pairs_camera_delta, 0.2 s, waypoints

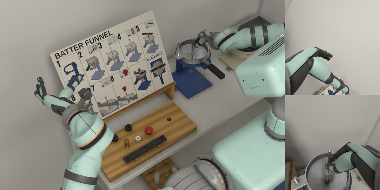R 208 -200 1516, -59 39 71, 27 -73 63, 0, tips 13 32 105, 14 47 106, 5 37 56. L -204 -37 938, 0 -72 70, 99 -10 -11, 81, tips 13 10 103, 18 -89 104, 3 -89 105. Base. Camera 1230, -1 -66 -75

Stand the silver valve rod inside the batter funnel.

R: position x=+1 y=+1 z=+3 rotation rx=+0.2 ry=+0.1 rz=-0.1 thumb thumb_x=+0 thumb_y=+2 thumb_z=-1 index index_x=+0 index_y=-2 index_z=-1 middle middle_x=+0 middle_y=+0 middle_z=+3 | L: position x=-1 y=+0 z=+0 rotation rx=+0.1 ry=-0.1 rz=+0.1 | base forward=+0 left=+0 turn_left=+0.0
